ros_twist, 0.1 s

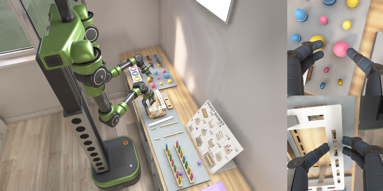R 415 38 887, -3 2 -100, -100 0 3, 20, tips 0 -18 145, 12 19 146, -12 19 146. L 530 367 904, 45 18 -87, 16 -98 -12, 43, tips 0 31 145, 12 -30 146, -12 -29 146. Base. Camera 178 -983 2070, 13 69 -71, 96 -26 -7

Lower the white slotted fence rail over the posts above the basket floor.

right_twist: {linear: {x: 0.000, y: 0.000, z: -0.067}, angular: {x: 0.00, y: 0.00, z: 0.00}}
right_gripper: {position: 0.006}
right_thumb: {thumb_x: 0.000, thumb_y: 0.000, thumb_z: 0.000}
right_index: {index_x: 0.000, index_y: 0.000, index_z: 0.000}
right_middle: {middle_x: 0.000, middle_y: 0.000, middle_z: 0.000}
left_twist: {linear: {x: 0.000, y: 0.000, z: 0.000}, angular: {x: 0.00, y: 0.00, z: 0.00}}
left_gripper: {position: 0.044}
left_thumb: {thumb_x: 0.000, thumb_y: 0.000, thumb_z: 0.000}
left_index: {index_x: 0.000, index_y: 0.000, index_z: 0.000}
left_middle: {middle_x: 0.000, middle_y: 0.000, middle_z: 0.000}
cmd_vel: {linear: {x: 0.000, y: 0.000}, angular: {z: 0.00}}
